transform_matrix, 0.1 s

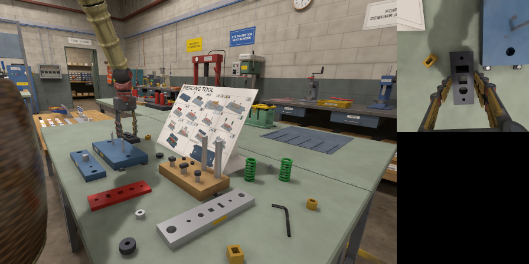R 643 268 907, 1 0 -100, -96 27 -1, 56. Base. Camera 58 -518 1178, 81 53 -26, 55 -83 2
matrix: -0.271 -0.962 0.011 0.643 -0.963 0.271 -0.003 0.268 0.000 -0.012 -1.000 0.907; gripper: 0.056
base: 0.000 0.000 0.000

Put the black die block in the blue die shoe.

matrix: -0.271 -0.962 0.011 0.643 -0.963 0.271 -0.003 0.268 0.000 -0.012 -1.000 0.909; gripper: 0.044
